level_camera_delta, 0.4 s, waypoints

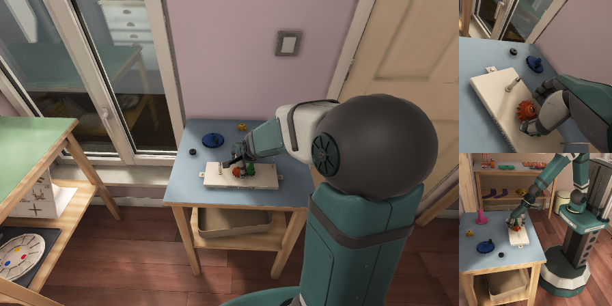R 34 587 526, 1 100 0, -24 0 97, 56, tips 16 11 124, 22 82 125, 4 82 125. Camera 1436, 0 70 71, 100 0 0

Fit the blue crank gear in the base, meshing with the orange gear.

R477473541503497501540t500477499i499524498m500526500
